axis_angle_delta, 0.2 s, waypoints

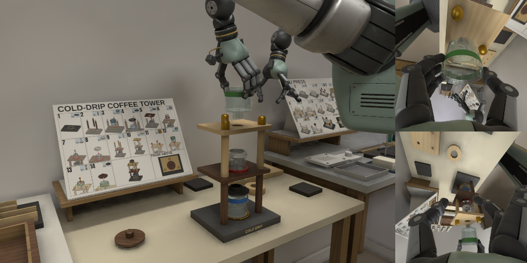R 427 -241 364, 0 37 -93, -100 0 0, 49, tips 0 -34 145, 23 101 131, 0 33 147, -23 102 129. L 404 42 414, -7 -33 -94, 98 -21 0, 73, tips 0 47 145, 23 -38 146, 0 -43 147, -23 -38 147. Base. Camera -13 815 466, 58 -79 -20, -81 -59 -1

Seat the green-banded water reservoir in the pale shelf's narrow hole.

right position: 0.0 -0.1 0.0; gripper: 4.9; thumb: 0.0 0.0 0.0; index: 0.0 0.2 -0.2; middle: 0.0 0.0 0.0; ring: 0.0 0.0 0.0
left position: 0.1 -0.1 -1.3; rotation: -0.45 -0.89 0.08 0.2; gripper: 5.8; thumb: 0.0 -1.9 -0.2; index: 0.0 1.0 -0.2; middle: 0.0 1.1 -0.1; ring: 0.0 1.0 -0.1
base: 0.0 0.0 0.0
